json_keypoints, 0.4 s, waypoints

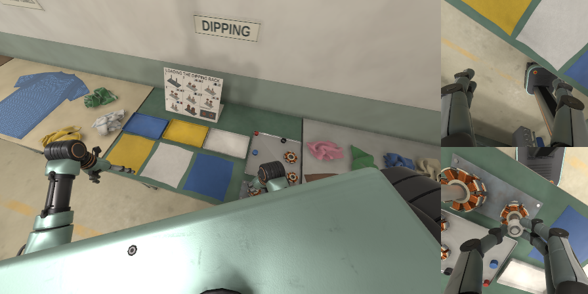R 246 -235 135, 0 0 -100, -1 100 0, 17, tips 0 -18 146, 12 16 146, -12 15 147. L 430 402 233, 0 0 -100, 0 -100 0, 126, tips 0 75 145, 12 -74 147, -12 -74 147. Base. Camera 116 -15 875, 47 -11 -88, -23 -97 0
{"right": {"points": [245.7, -235.3, 255.0, 245.7, -253.7, 135.0, 245.4, -216.8, 135.0], "thumb": [0.0, -18.1, 145.8], "index": [11.5, 16.2, 145.7], "middle": [-11.5, 15.4, 146.7]}, "left": {"points": [429.9, 401.6, 353.0, 429.7, 328.7, 232.9, 429.7, 474.8, 233.0], "thumb": [0.0, 75.1, 145.5], "index": [11.5, -74.1, 146.5], "middle": [-11.5, -74.1, 146.5]}, "base": [0.0, 0.0, 0.000]}

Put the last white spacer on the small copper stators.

{"right": {"points": [246.0, -234.7, 243.6, 245.9, -245.8, 123.6, 245.7, -223.4, 123.7], "thumb": [0.0, -7.2, 142.0], "index": [11.5, 10.2, 143.9], "middle": [-11.5, 5.4, 143.1]}, "left": {"points": [429.8, 401.8, 352.9, 429.6, 328.9, 232.9, 429.6, 475.0, 233.0]}, "base": [0.0, 0.1, 0.000]}
